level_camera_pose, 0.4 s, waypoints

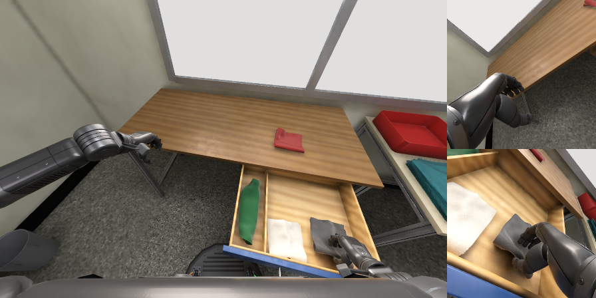R 422 683 78, 0 100 -2, 21 2 98, 34, tips 15 22 124, 21 71 125, 4 71 126, -13 71 122, -27 74 109. L -272 452 369, 2 100 8, -21 8 -97, 56, tips 15 -11 125, 21 -82 125, 4 -83 126, -13 -83 121, -27 -85 109. Base. Head 0 49. Camera 1446, 0 75 66, 100 0 0
R606671270500600498521502598034t500500500i500500500m500500500r500500500l500500500 L432613342502600508479508403056t500500500i500500500m500500500r500500500l500500500 B500500500 E500500

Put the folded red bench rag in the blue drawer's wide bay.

R604667263494596472520529593034t500499500m500499500l499500500
